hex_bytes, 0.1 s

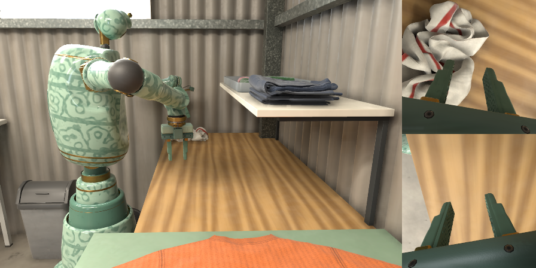R -85 338 1060, 1 100 1, 98 -1 18, 43. L -79 308 1781, 36 93 7, 17 1 -98, 40. Base. Camera 1229, 0 23 97, 100 0 0

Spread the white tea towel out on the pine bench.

8008008008008008009B178383186E8227B27B5A25800800800
